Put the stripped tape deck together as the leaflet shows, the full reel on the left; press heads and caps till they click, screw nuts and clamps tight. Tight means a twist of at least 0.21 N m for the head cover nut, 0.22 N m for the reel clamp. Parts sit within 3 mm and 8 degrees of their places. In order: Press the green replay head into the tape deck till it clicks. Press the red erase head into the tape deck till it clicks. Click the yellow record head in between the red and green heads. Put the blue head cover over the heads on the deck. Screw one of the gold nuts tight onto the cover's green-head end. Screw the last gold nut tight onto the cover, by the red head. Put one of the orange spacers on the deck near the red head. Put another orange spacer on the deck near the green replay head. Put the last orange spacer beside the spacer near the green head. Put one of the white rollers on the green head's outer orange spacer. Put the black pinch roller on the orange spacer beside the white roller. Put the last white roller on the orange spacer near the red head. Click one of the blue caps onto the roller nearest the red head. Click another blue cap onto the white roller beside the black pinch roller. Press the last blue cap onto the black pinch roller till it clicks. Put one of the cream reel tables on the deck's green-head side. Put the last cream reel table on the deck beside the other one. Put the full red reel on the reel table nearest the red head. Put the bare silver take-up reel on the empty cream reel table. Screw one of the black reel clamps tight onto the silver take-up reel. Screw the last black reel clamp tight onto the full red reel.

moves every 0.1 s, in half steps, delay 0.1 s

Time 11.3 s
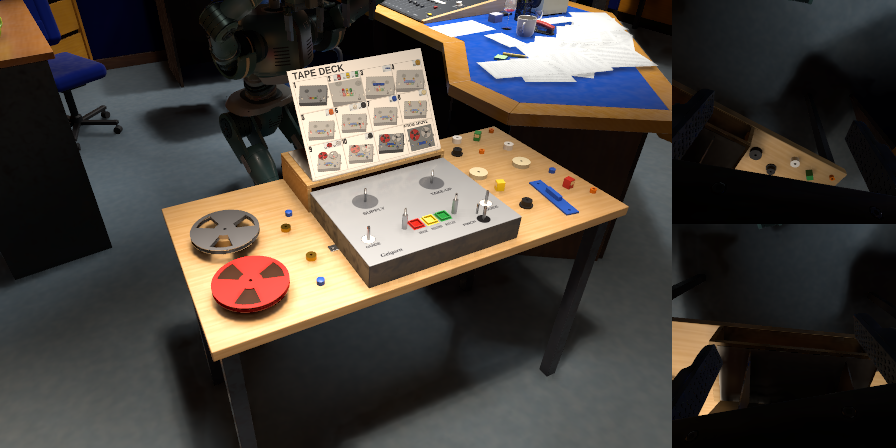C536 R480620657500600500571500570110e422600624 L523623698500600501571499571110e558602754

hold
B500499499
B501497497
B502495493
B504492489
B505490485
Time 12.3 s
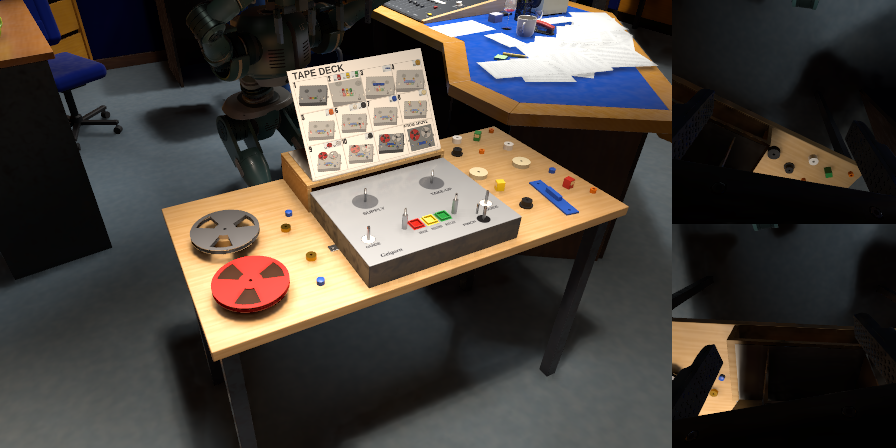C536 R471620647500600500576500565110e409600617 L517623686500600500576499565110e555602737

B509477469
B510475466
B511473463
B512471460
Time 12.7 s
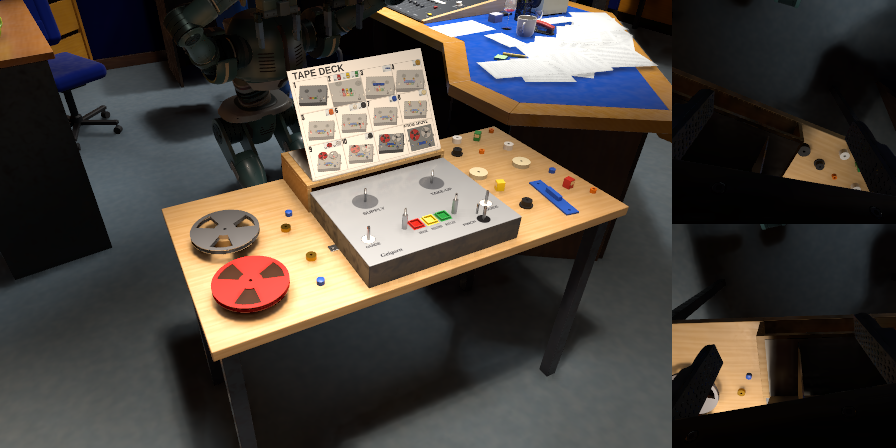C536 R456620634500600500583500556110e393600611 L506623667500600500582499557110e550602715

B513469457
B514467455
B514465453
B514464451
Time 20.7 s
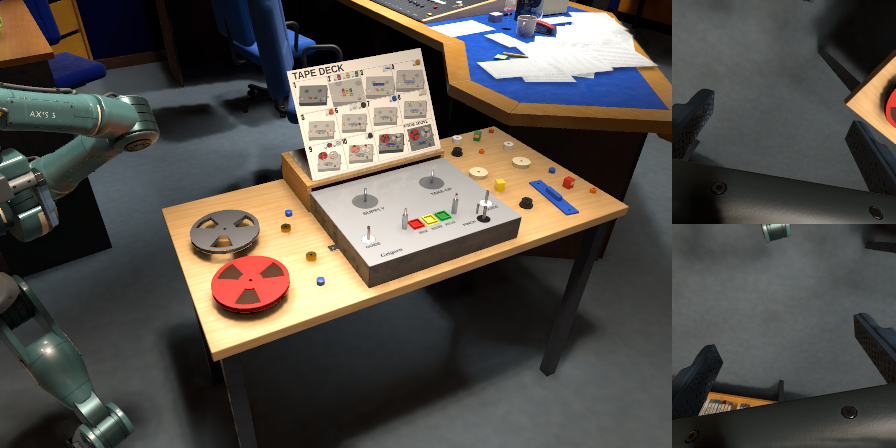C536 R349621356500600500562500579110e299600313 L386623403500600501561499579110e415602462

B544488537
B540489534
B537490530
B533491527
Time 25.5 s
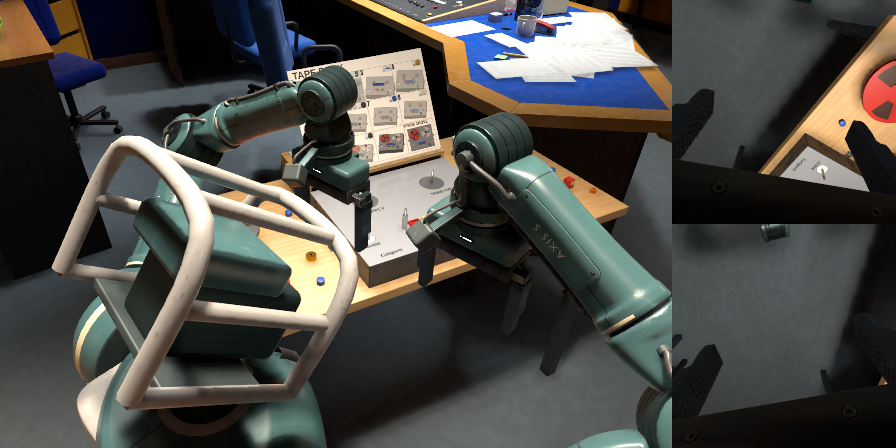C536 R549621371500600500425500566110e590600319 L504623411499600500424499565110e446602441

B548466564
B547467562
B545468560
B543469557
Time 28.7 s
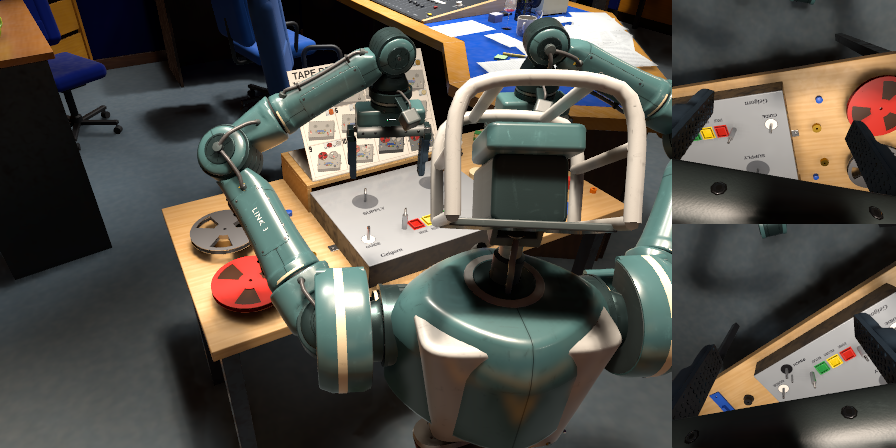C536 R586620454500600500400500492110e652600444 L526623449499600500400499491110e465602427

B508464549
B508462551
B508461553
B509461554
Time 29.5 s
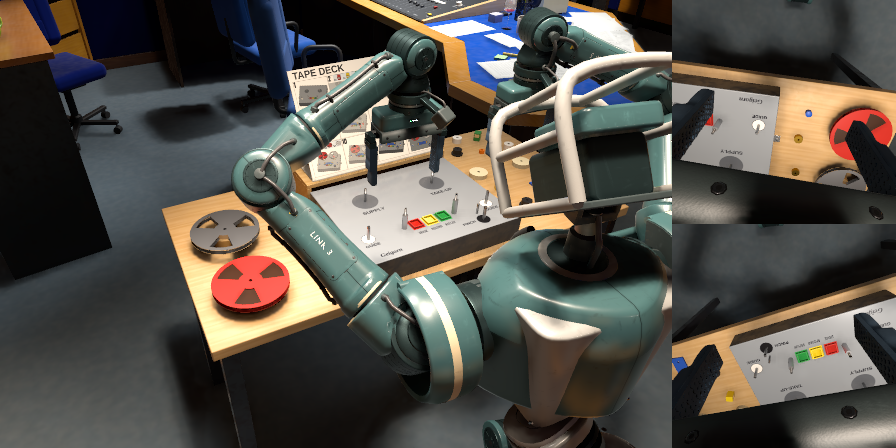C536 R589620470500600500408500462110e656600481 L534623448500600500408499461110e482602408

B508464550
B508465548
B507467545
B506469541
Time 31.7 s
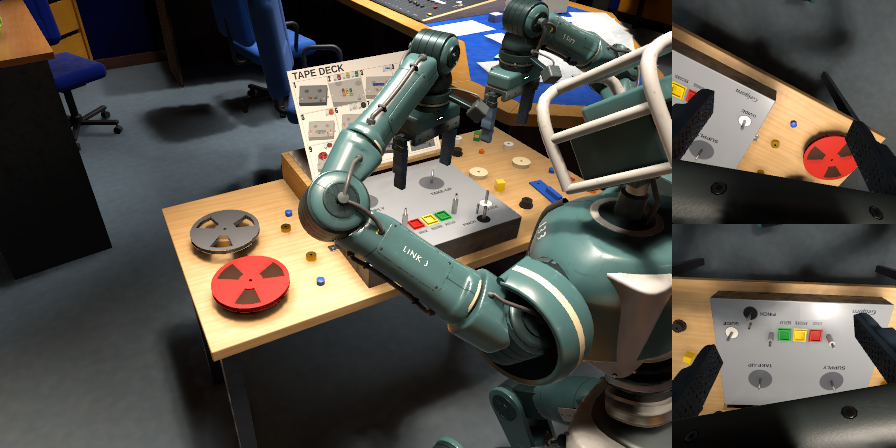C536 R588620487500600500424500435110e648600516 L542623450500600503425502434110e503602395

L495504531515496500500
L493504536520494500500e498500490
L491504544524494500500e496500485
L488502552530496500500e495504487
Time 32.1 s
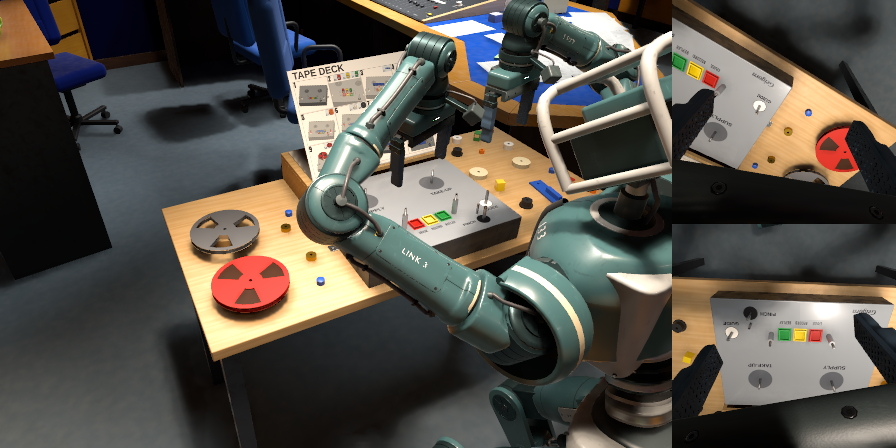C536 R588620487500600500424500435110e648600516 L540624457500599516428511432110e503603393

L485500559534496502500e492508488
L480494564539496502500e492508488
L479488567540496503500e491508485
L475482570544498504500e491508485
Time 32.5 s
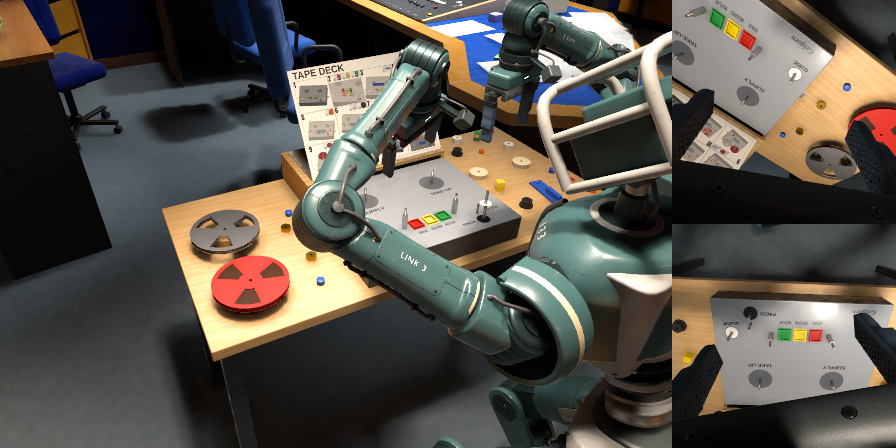C536 R587620487500600500424500435110e648600516 L537623470497591542429528435110e501604391

L474474574549500509500e490510483
L472464573552504510500e491510481
L474456569553506513500e491512481
L476446564556508516500e490512478
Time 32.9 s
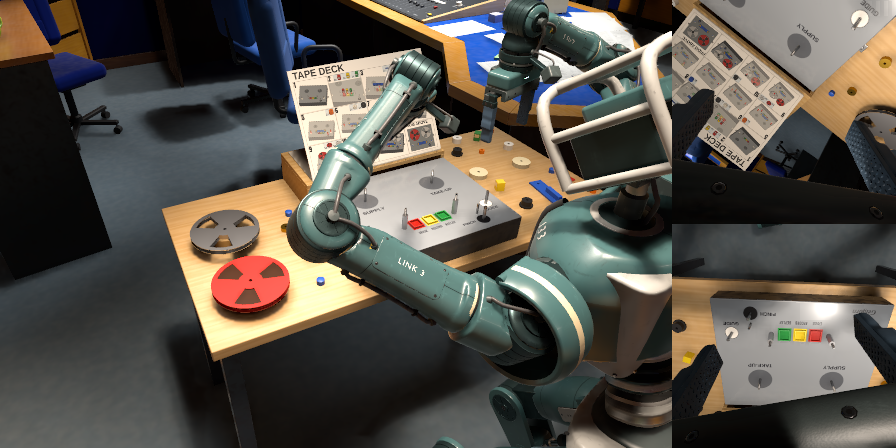C536 R588621487500600500424500435110e648600516 L531616486493570571425544450110e499606388

L481438557557512519500e490512478
L487432549557518523500e489514475
L496430538558522526500e491514476
L507428523557524530500e490516474
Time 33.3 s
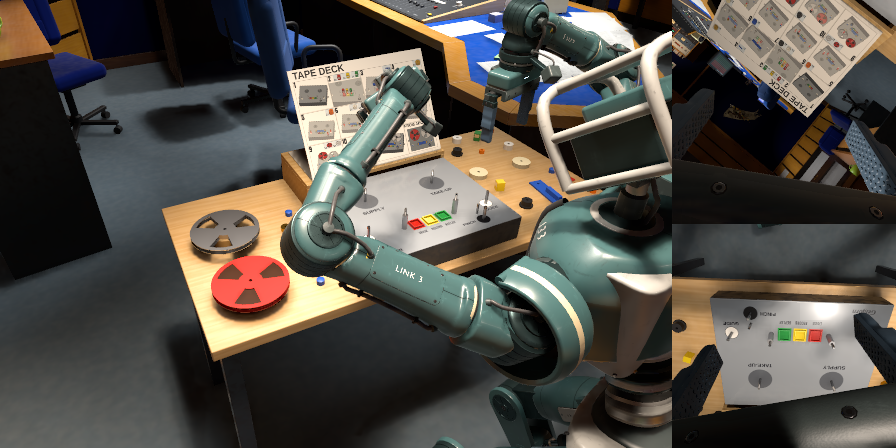C536 R587620487500600500424500435110e648600516 L528602497495534594414546479110e497609383

L520430509555528533500e491516476
L532434497554532537500e492516474
L540440485553534539500e492516474
L538438473552532541500e494514473
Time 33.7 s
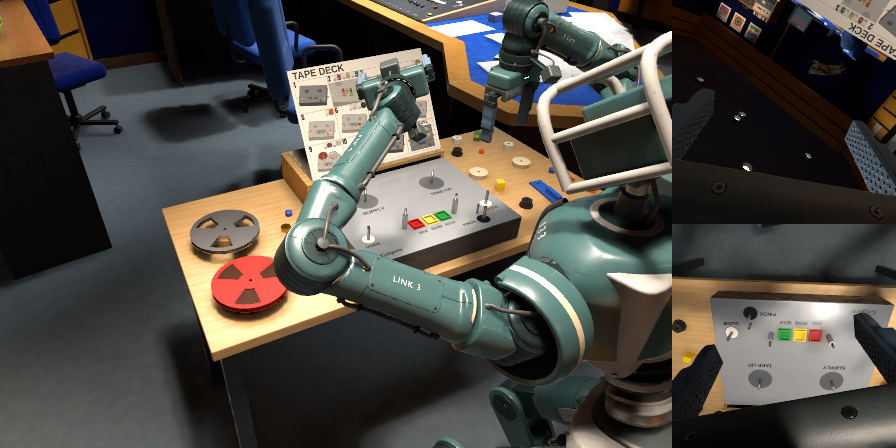C536 R588620487500600500424500435110e648600516 L534588497513496599404522514110e496612378

L532438464549532542500e496510474
L535440456546532545500e500502476
L549450450542536549500e502494481
L562472444533538554500e505490485
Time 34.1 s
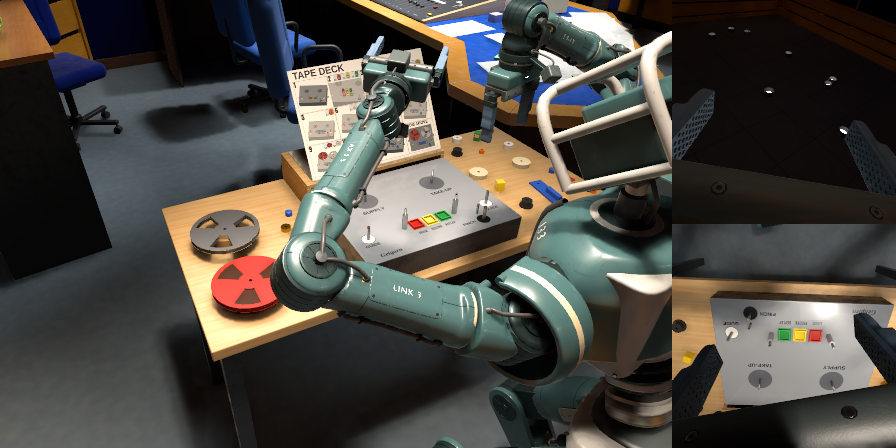C536 R587620487500600500424500435110e648600516 L542576488542474587409482538110e496612373

L564494441525538557500e507486485
L559524441514538561500e508486486
L545546443505536562500e508486486
L528566447498532563500e508486486
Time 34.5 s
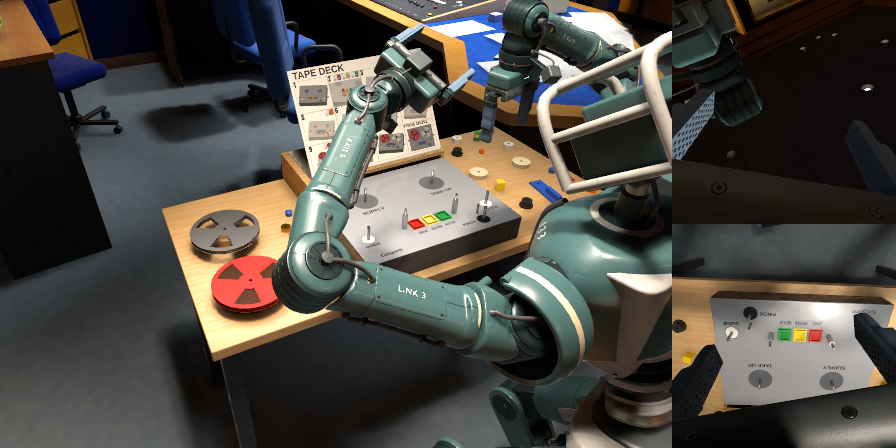C536 R588621487500600500424500435110e648600516 L554580476572489568439443555110e497609370

L512578448491526564500e508486486
L492588450484522565500e508486486
L473594453478516565500e508486486
L455592454473512560500e508488488
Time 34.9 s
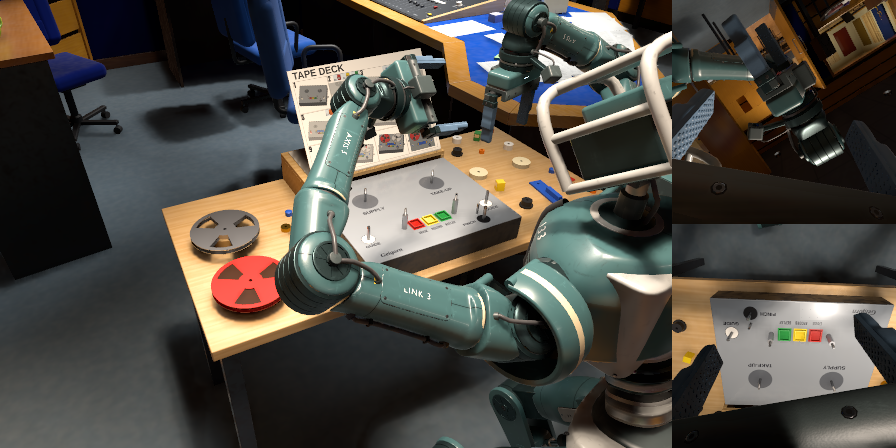C536 R588620487500600500424500435110e648600516 L553597465578531555480430568110e499607366

L441586452469506559500e509488489
L426578450468502556500e509488489
L418568448467498553500e509488489
L414556446465494548500e507488490
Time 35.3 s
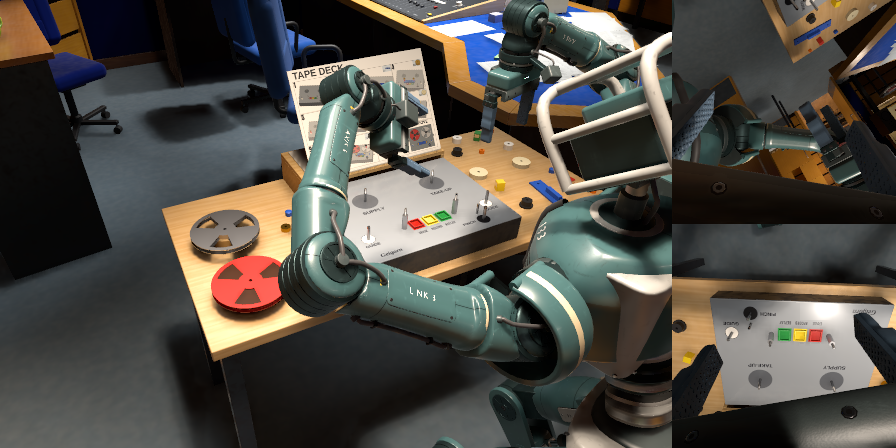C536 R588620487500600500424500435110e648600516 L539614455558570541508445583110e500605363

L413546444464490545500e507490490
L416534443466488542500
L420524444468486536500
L426516445472486533500
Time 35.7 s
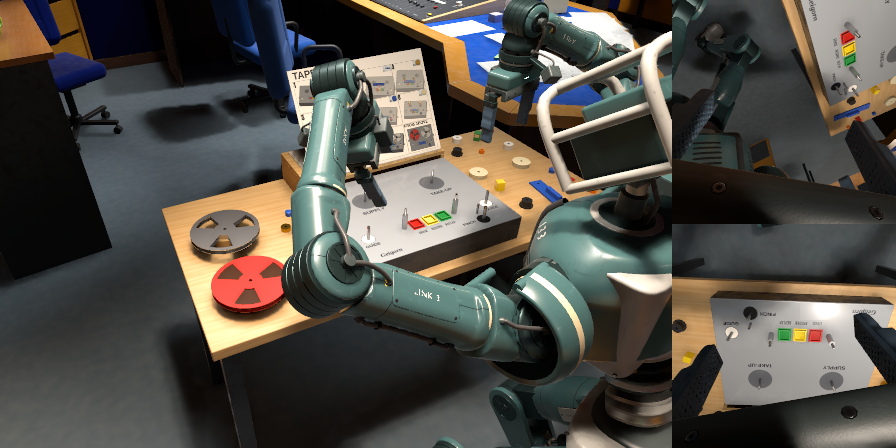C536 R587621487500600500424500435110e648600516 L521622443531592525513470595110e502603361

L434510447474484530500
L443504451475484526500
L452500456477486523500
L458496462481488518500e500500500
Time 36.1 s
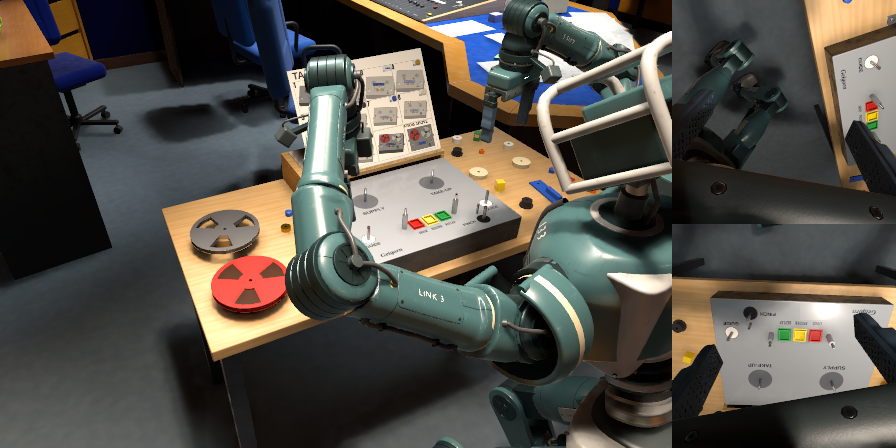C536 R588620487500600500424500435110e648600516 L508624432510599510506490599110e503601359

L467496466485490515500
L475496473489492510500
L484496482492494508500
L490498489495496506500
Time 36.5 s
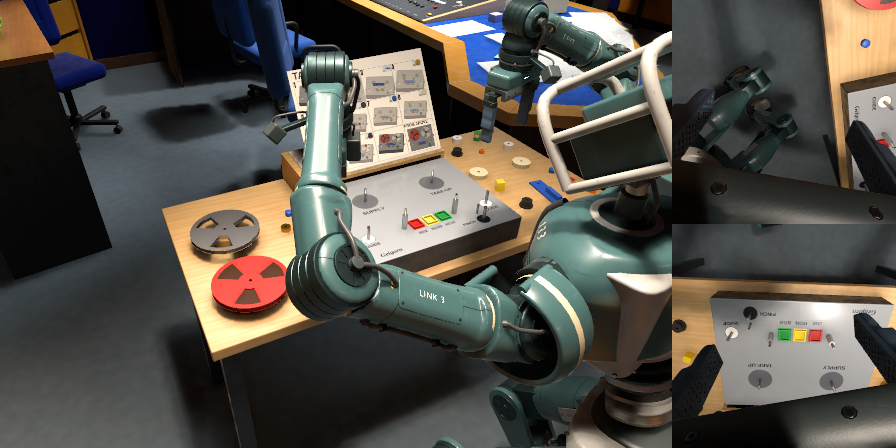C536 R588620487500600500424500435110e648600516 L502623426501600501500499600110e503602359

L496500494497498503500
hold
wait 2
B500499502
B501495506
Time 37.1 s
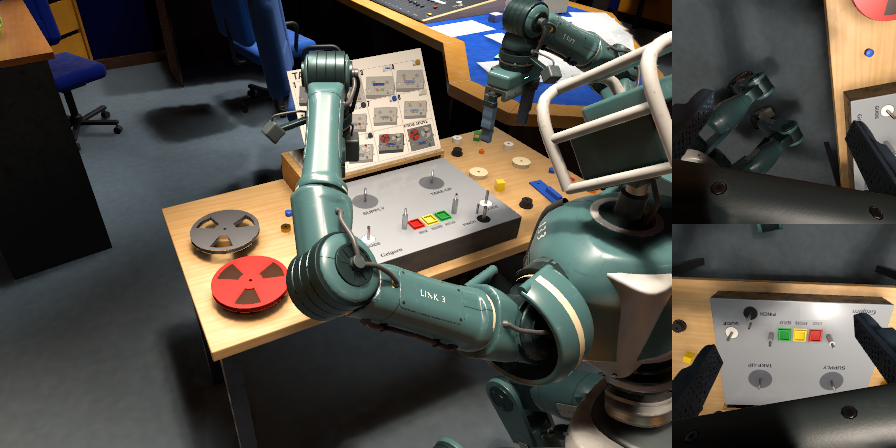C536 R587620487500600500424500435110e648600516 L502623425500600500499500600110e503601359

B501490511
B502485516
B503481521
B504477526
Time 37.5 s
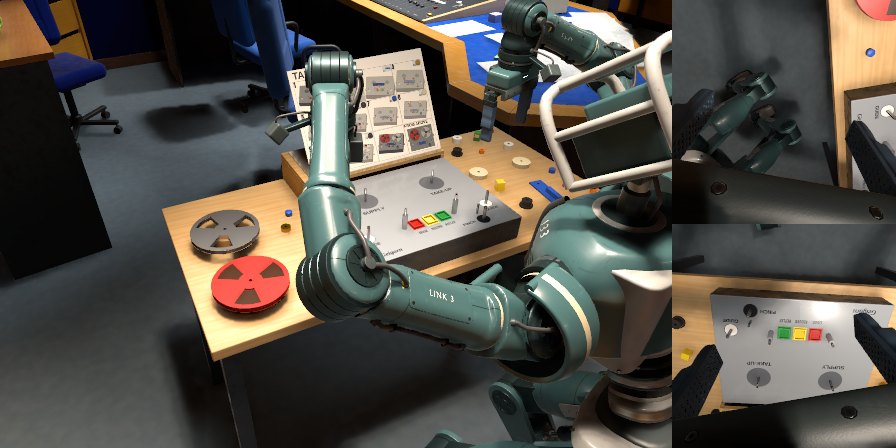C536 R588620489500600500427500432110e647600522 L504623424500600500495500600110e509601358

B504473530
B504470534
B505467537
B506465540
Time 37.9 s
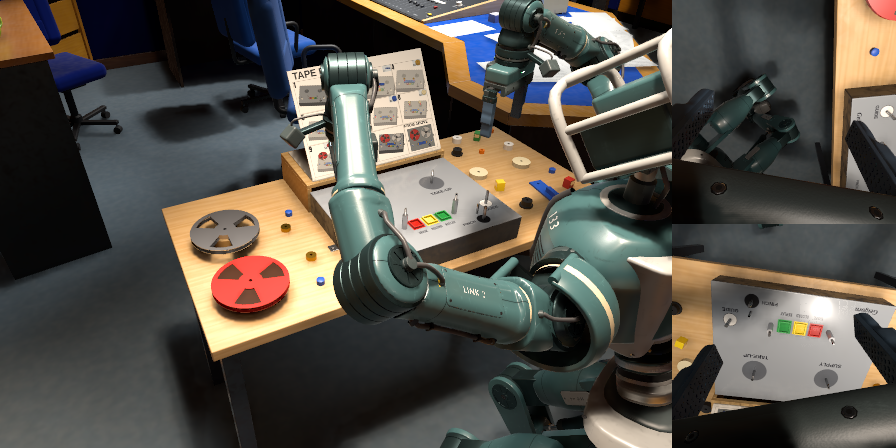C536 R588620495500600500433500426110e643600533 L510623423500600500486500599110e522602357

B506463542
B506463543
B507462543
B507462543
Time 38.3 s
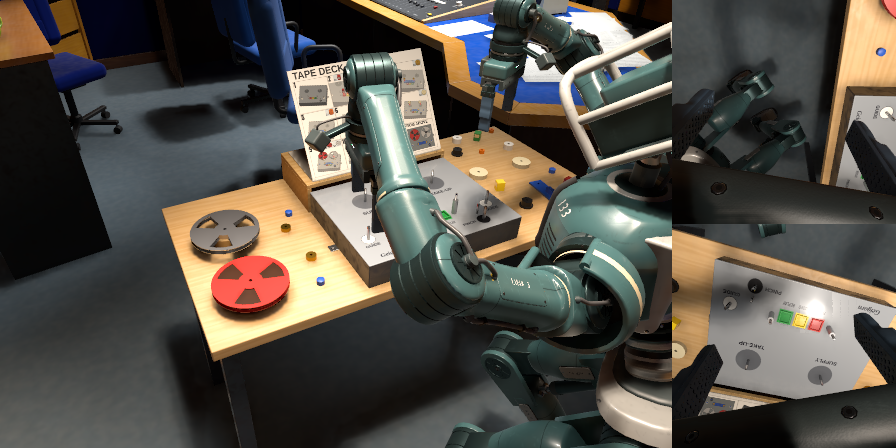C536 R586620503500600500443500418110e636600548 L519623422500600500474500597110e539602358

B506462543
B506464542
B506466539
B505468536
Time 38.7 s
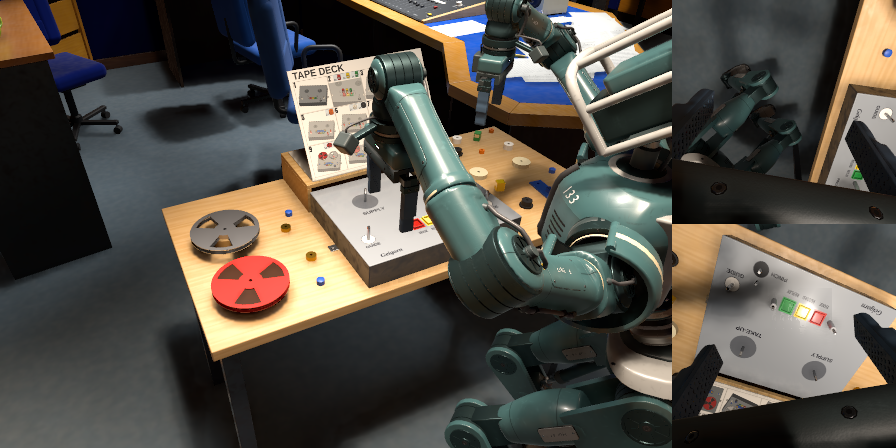C536 R584620510500600500454500411110e628600561 L527622422500600500462500592110e555602361

B504471533
B504474529
B503478525
B503482520
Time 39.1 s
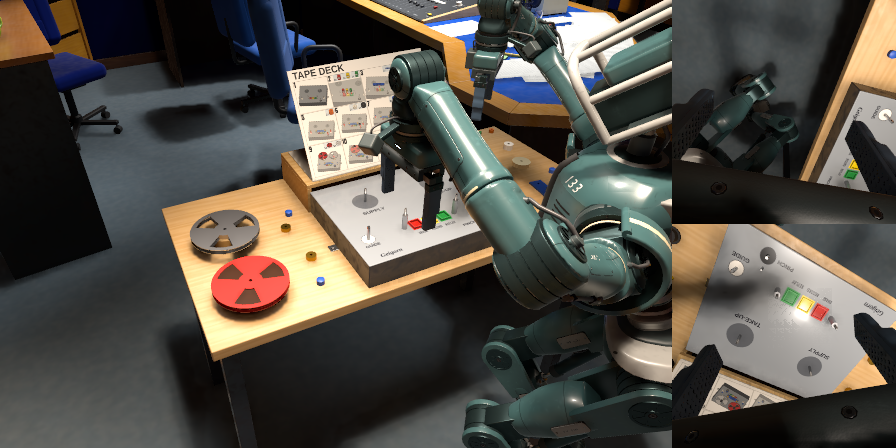C536 R582620516500600500462500407110e622600571 L533623422500600500453500588110e566602364

B502487515
B501492510
B500496505
hold
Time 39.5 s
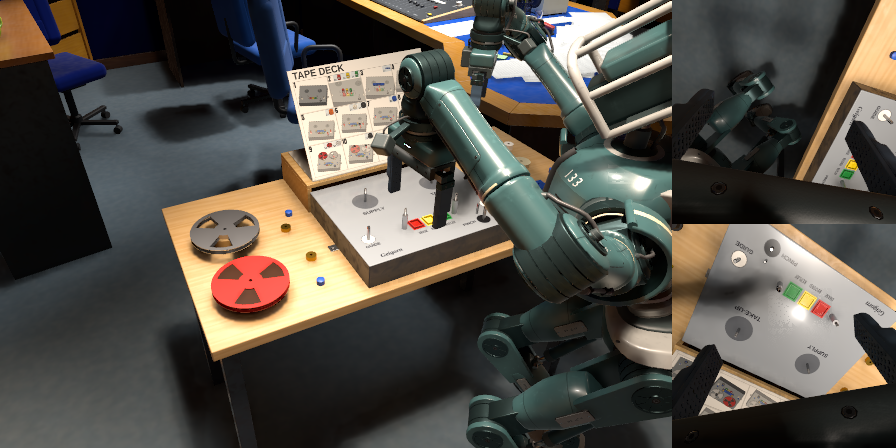C536 R581621518500600500466500406110e619600574 L536623423500600500450500587110e570601366

hold
hold
R503508512500508500460e517496510
R509516528500518500460e539494520
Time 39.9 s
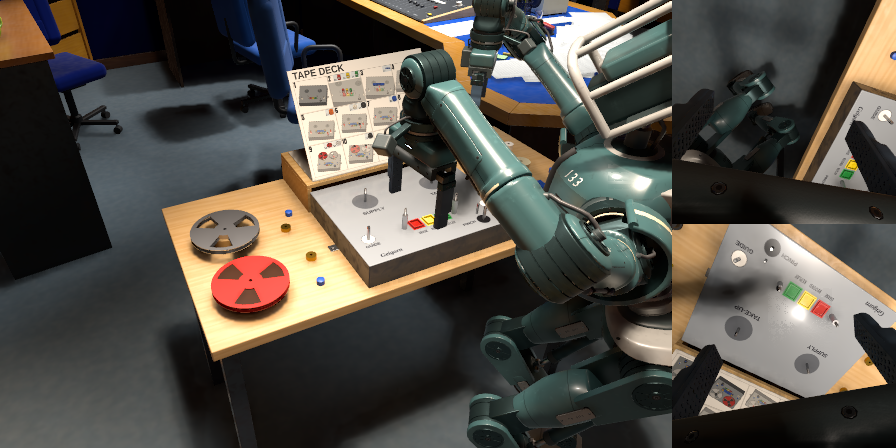C536 R581621519500600500464500407109e620600574 L536623423500600500450500587110e570601366

R518528552500532500460e559502535
R523536572500544500460e565520546
R526544584500554500460e569536552
R527550591500558500462e569544551
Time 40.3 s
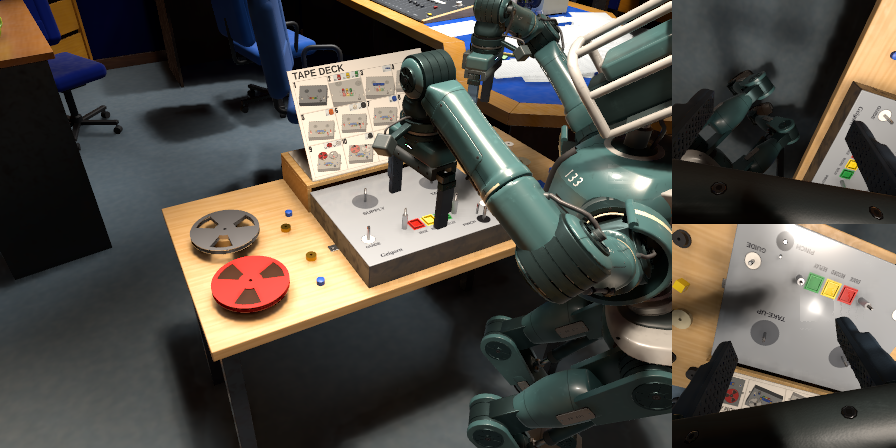C536 R586628533500600500438500422073e633603583 L536623423500600500450500587110e570602366

R528550594500560500500e573550548
R530550594500560500500e572552541
R530552594501560498500e570554534
R528552594501558498500
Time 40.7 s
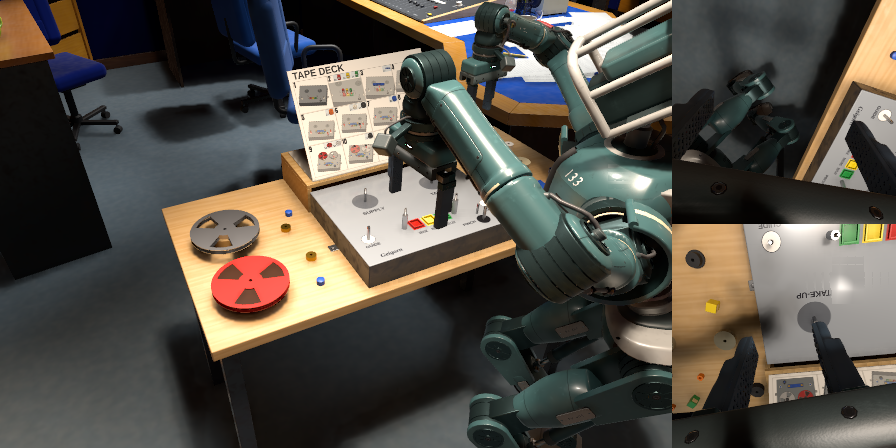C536 R592639553500600500410500456044e649614592 L536623423500600500450500587110e570601366

R528550594500558500500
R530550594502560501500
R531550593503560499500
R529550592501560498500
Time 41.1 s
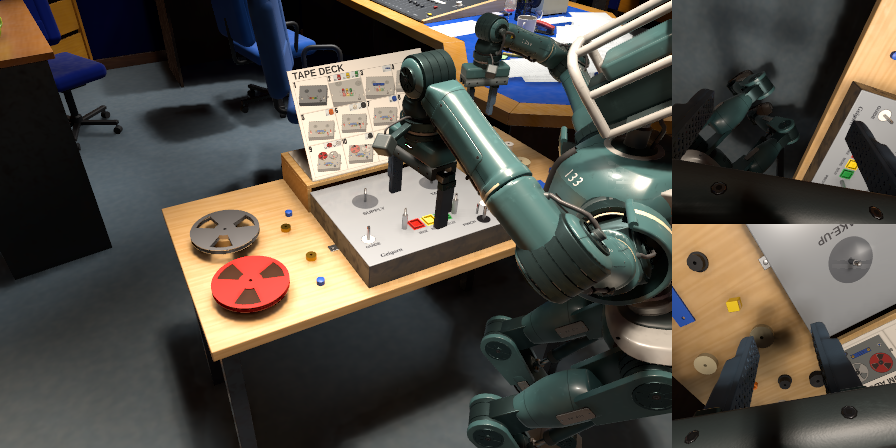C536 R598650573500600500400500498044e662627596 L536623423500600500450500587110e570601366

R528550594500560500500
R528550594500558500500
R530550594500558500500
R528550594503560499500
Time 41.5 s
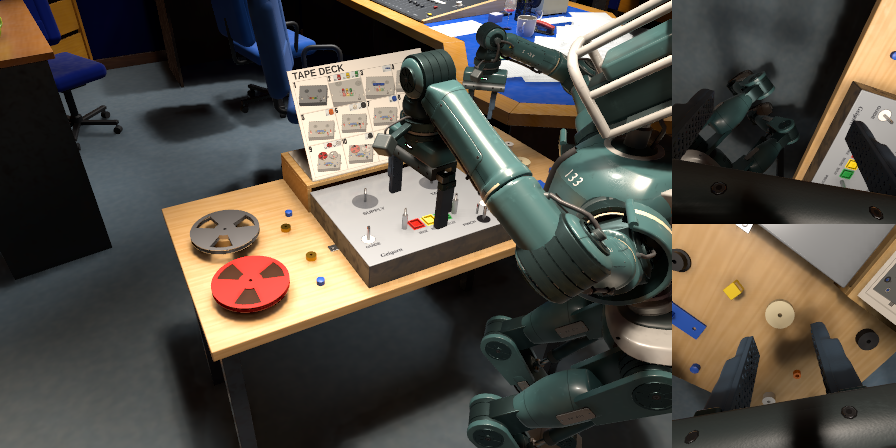C536 R604661593500600499408500540044e673636596 L536623423500600500450500587110e570601366

R528550594503560499500
R528550594502560501500
R528550594500558500500
R528552594500558500500
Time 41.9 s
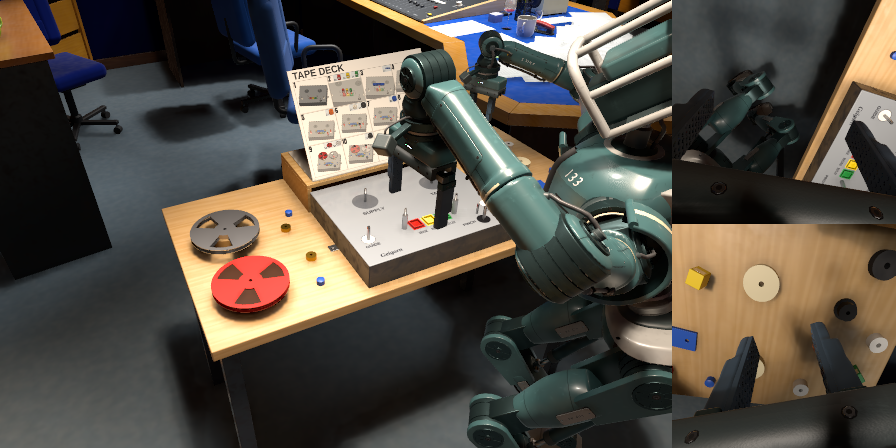C536 R610672613500600499435501576044e679641594 L536623423500600500450500587110e570601366

R528550594502560501500
R528550594502560501500
R528550594501560498500
R526550593501558498500
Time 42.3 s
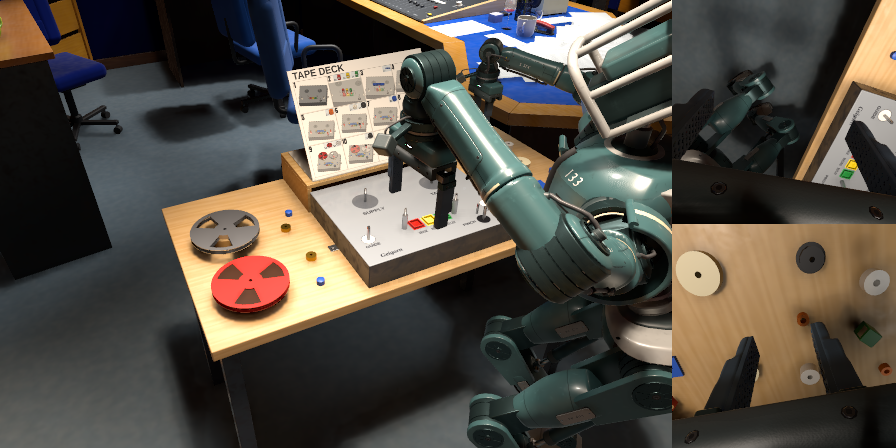C536 R617683633500600499474501596044e680642594 L536623423500600500450500587110e570601366

R525548592502558501500
R525548592502558501500
R522544584502552501500
R517538571502544501500e457484509 Le499500502
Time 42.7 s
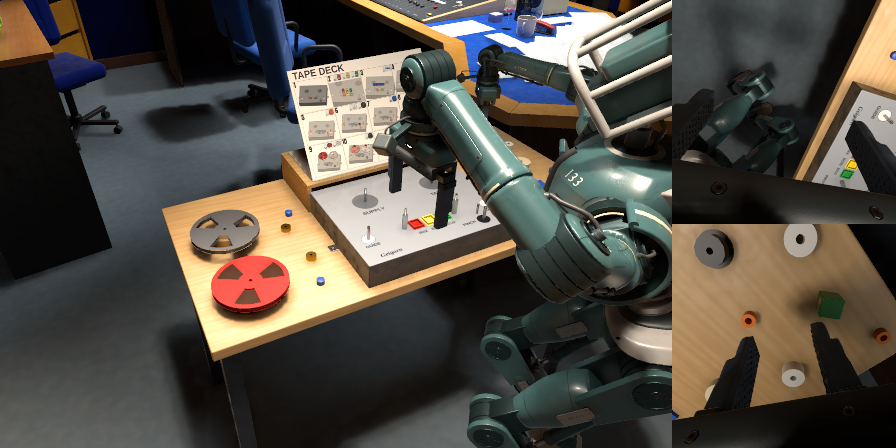C536 R623693652500600499515501599044e673640596 L536623423500600500450500587110e570601366

R509534548502530501500
R503524528504516502500
R500518511502506501500
hold
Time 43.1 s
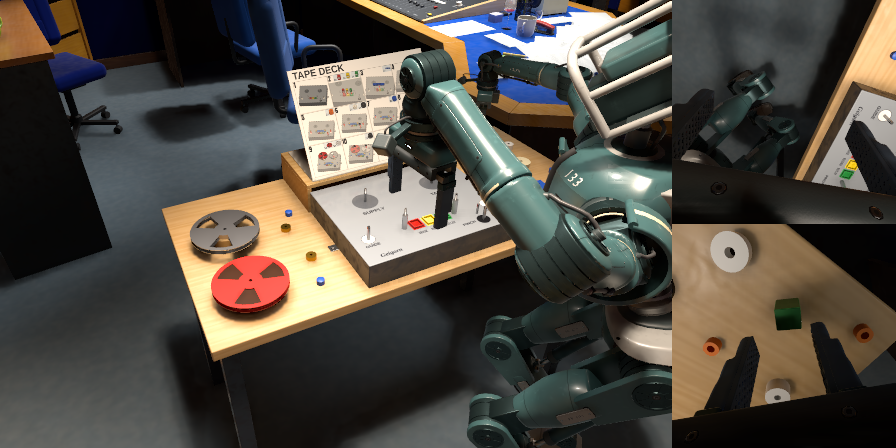C536 R625699659500600499530501595044e667639597 L536623423500600500450500587110e570602366

hold
hold
hold
R499510502500508500500
R498520504501514498500
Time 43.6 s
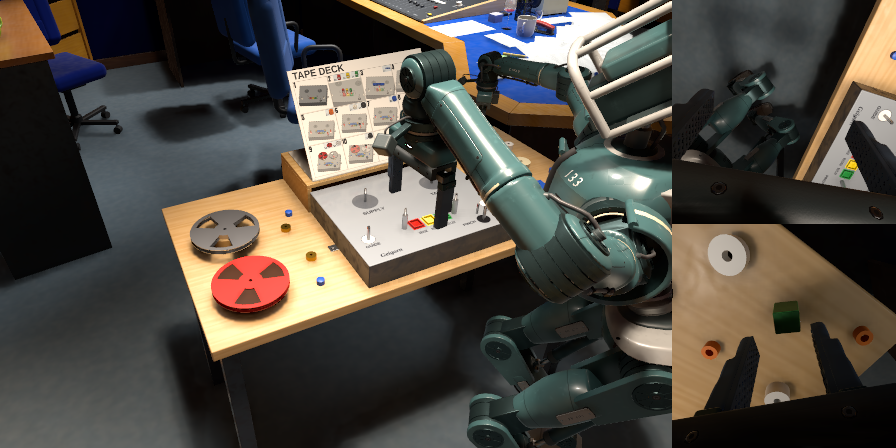C536 R624699659500600500532500595044e667639597 L536623423500600500450500587110e570602366

R496534505501516498500
R494542504502514501500
R499542502
R502532501
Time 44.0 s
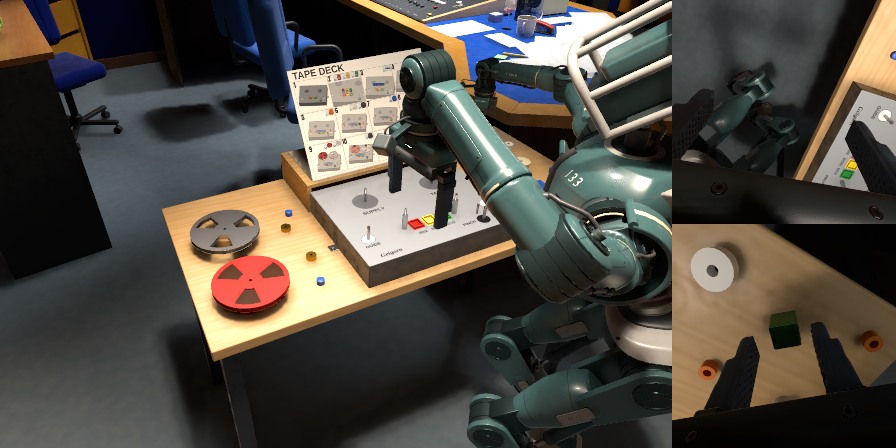C536 R624706659500600500540500592044e665640597 L536623423500600500450500587110e570602366

R500518500
hold
hold
hold
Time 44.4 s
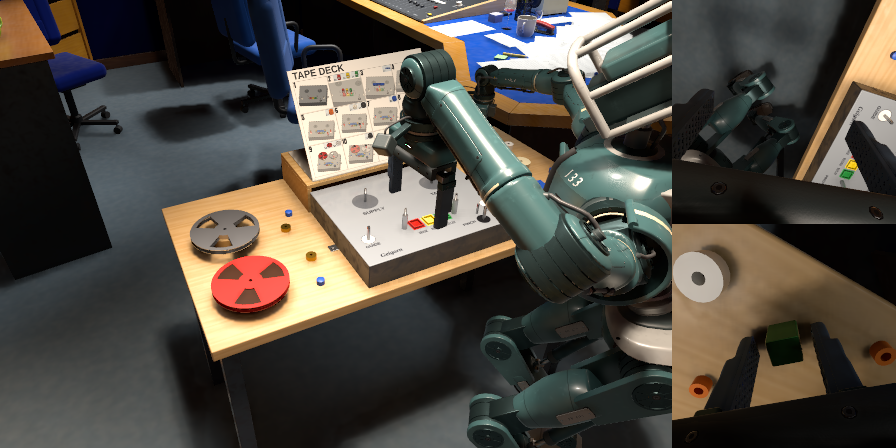C536 R624710659500600501540500592044e665641597 L536623423500600500450500587110e570602366

R500498500500500500460
R500500500500500500460
R500500500500500500460
hold
hold
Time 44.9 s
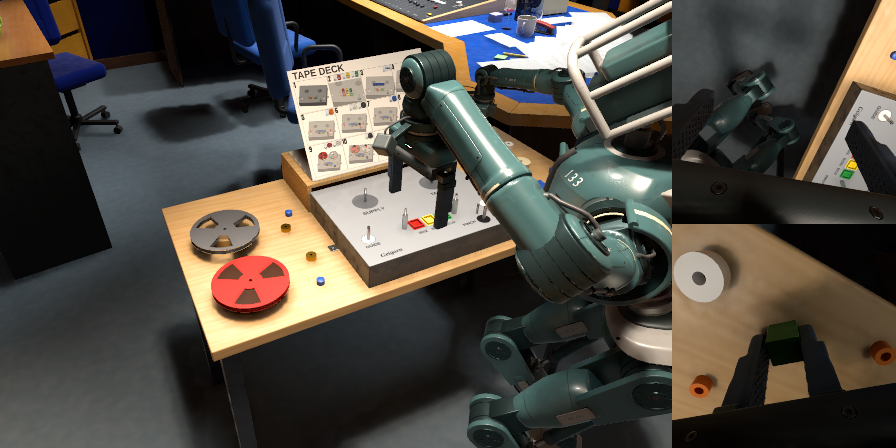C536 R624710659500600501540500592023e665641597 L536623423500600500450500587110e570602366

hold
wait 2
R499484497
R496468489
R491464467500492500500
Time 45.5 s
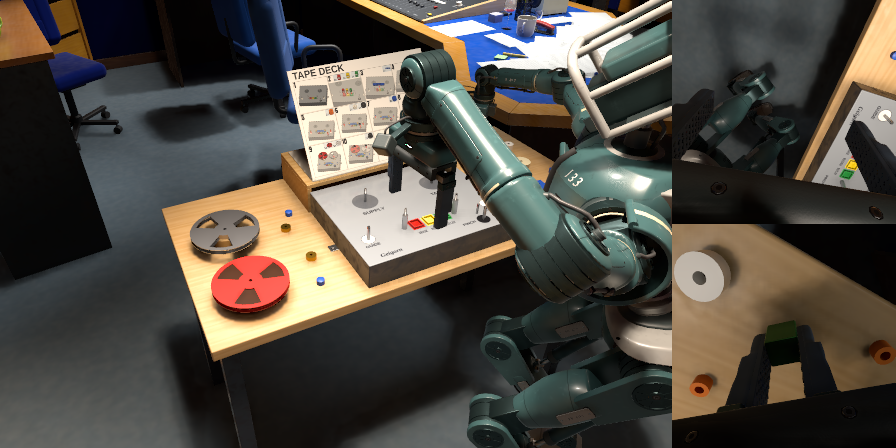C536 R624708659500600501540499592023e666640597 L536623423500600500450500587110e570602366

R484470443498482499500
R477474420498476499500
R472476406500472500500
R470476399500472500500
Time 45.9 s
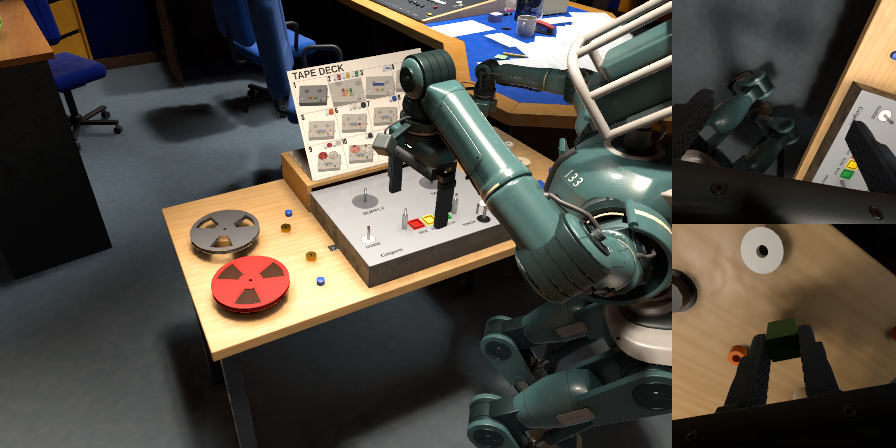C536 R620701646500600501528499596024e677642595 L536623423500600500450500587110e570602366

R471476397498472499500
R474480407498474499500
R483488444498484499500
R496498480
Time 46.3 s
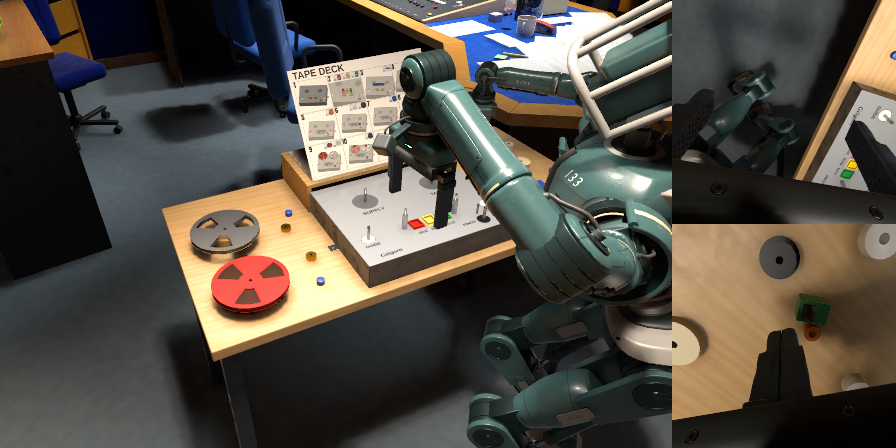C536 R614697626500600502509498600000e682644593 L536623423500600500450500587110e570602366

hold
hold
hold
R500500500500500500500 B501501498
